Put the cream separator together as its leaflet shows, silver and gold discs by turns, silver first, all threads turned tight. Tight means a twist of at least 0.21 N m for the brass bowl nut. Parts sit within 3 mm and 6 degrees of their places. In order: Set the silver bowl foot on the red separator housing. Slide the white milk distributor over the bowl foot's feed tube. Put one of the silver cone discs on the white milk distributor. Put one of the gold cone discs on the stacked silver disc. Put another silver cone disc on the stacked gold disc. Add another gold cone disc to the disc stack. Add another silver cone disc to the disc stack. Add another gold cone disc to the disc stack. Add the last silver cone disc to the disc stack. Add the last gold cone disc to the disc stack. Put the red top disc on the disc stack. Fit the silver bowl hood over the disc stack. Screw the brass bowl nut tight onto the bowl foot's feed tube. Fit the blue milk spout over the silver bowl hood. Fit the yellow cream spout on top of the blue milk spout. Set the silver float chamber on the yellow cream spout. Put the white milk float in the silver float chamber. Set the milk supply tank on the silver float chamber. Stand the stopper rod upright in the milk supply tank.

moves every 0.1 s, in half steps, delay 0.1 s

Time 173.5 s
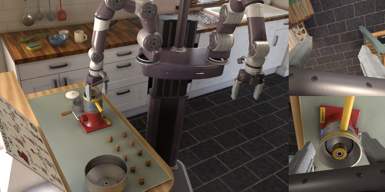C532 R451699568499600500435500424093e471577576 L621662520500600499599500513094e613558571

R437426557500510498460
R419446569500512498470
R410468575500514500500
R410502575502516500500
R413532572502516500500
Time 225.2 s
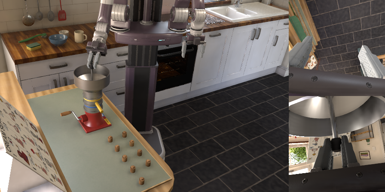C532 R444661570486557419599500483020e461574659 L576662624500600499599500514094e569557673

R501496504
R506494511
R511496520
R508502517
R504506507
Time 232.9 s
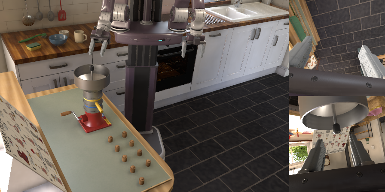C532 R447651591486557419599500483049e464561675 L576662624500600499599500514094e569557673

hold
hold
hold
hold
hold
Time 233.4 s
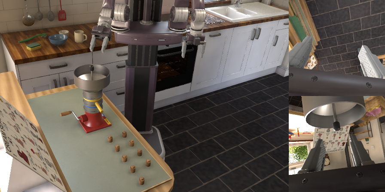C532 R448649593487557419599500483049e465558678 L576662624500600499599500514094e569557673

hold
hold
hold
hold
hold
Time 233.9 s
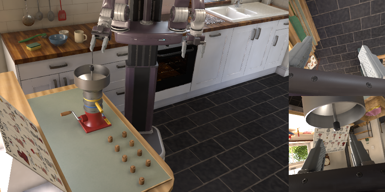C532 R448649594487557419599500483049e465558678 L576662624500600499599500514094e569557673

hold
hold
hold
hold
hold
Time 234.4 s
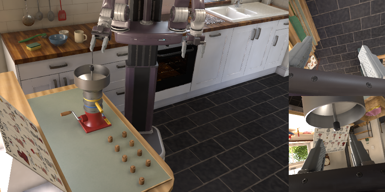C532 R448649594487557419599500483049e465558678 L576662624500600499599500514094e569557673

done
